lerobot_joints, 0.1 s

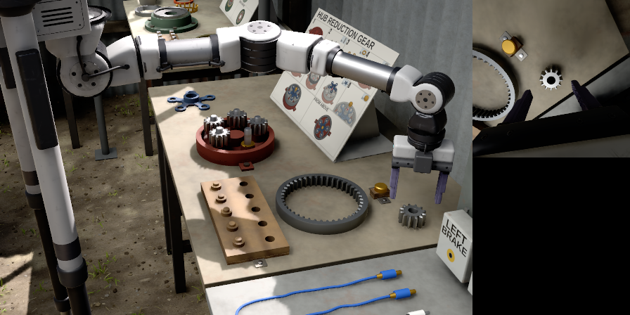R joints 14 94 100 52 82 84 67, 767 -430 74, 1 0 -100, 74 -67 1, 77. Torso joints 680. Base. Camera -15 -1110 726, 41 76 -50, 88 -48 -1
{"j1.pos": 13.8, "j2.pos": 93.6, "j3.pos": 99.9, "j4.pos": 51.8, "j5.pos": 81.5, "j6.pos": 84.3, "j7.pos": 67.3, "grip.pos": 70, "t1.pos": 680.1, "forward.pos": 0.0, "left.pos": 0.0, "turn_left.pos": 0.0}

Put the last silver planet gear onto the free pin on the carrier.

{"j1.pos": 13.8, "j2.pos": 93.0, "j3.pos": 100.1, "j4.pos": 51.4, "j5.pos": 81.8, "j6.pos": 83.8, "j7.pos": 67.6, "grip.pos": 70, "t1.pos": 680.0, "forward.pos": 0.0, "left.pos": 0.0, "turn_left.pos": 0.0}
